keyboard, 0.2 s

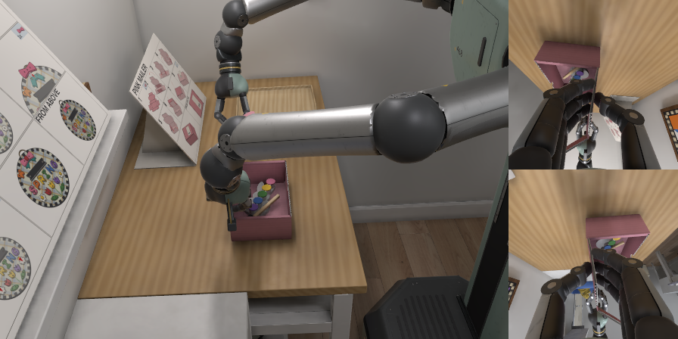R -98 721 1150, 2 82 -57, 100 -1 3, 0, tips 0 -9 143, 23 6 146, 0 6 146, -23 6 146. L -95 719 851, -2 81 58, -100 0 -3, 0, tips 0 8 144, 23 -6 145, 0 -6 146, -23 -7 147. Base. Camera 890, -4 60 80, 100 6 0

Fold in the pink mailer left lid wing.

-
